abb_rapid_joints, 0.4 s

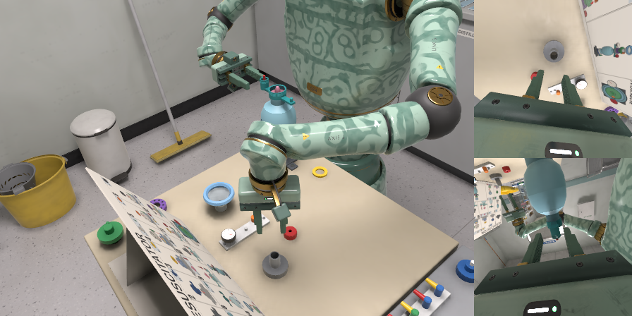R joints 24 52 -45 125 142 -42 -72, 334 -48 209, 0 100 -2, -100 0 1, 42. L joints 73 41 -68 76 107 -110 -61, 565 293 102, -1 -1 -100, 78 -62 0, 36. Torso joints 314. Base. Camera 881 707 712, -41 -66 -63, -80 59 -10
T_ROB_R: MoveAbsJ [23.7,52.5,-44.9,124.9,141.8,-42.1,-72.0], vmax, fine, tool0;
T_ROB_R: g_MoveTo 41.7;
T_ROB_L: MoveAbsJ [73.4,40.6,-68.0,76.0,107.2,-110.1,-61.3], vmax, fine, tool0;
T_ROB_L: g_MoveTo 36.1;
Set_torso [313.8];
Set_base [0.0,0.0,0.0];

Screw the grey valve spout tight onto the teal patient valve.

T_ROB_R: MoveAbsJ [23.7,52.4,-44.9,124.9,141.9,-42.2,-72.1], vmax, fine, tool0;
T_ROB_L: MoveAbsJ [71.3,38.2,-66.0,66.5,101.9,-104.8,-70.8], vmax, fine, tool0;
Set_base [0.0,0.1,0.0];
